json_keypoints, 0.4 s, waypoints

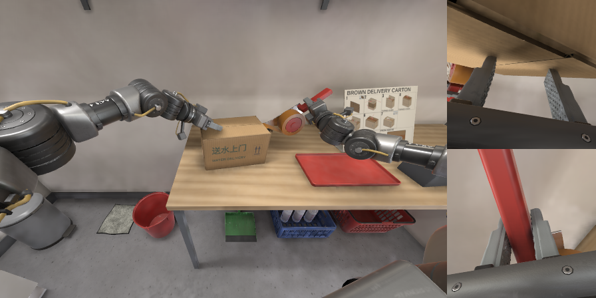R 645 -568 239, 97 -24 9, -7 -58 -81, 22. L 685 -159 179, 27 -76 -60, 94 33 0, 57. Base. Head -17 38. Camera 131 -27 491, 76 -23 -61, -30 -96 0
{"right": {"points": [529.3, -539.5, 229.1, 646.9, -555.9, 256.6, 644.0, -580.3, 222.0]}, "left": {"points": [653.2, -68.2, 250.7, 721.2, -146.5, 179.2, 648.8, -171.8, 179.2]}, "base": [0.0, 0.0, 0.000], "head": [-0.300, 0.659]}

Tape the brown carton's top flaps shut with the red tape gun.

{"right": {"points": [536.5, -488.6, 321.3, 654.2, -503.7, 341.5, 652.1, -520.7, 331.1]}, "left": {"points": [654.3, -68.7, 242.7, 721.4, -145.8, 169.1, 649.0, -171.1, 169.5]}, "base": [0.0, 0.0, 0.001]}
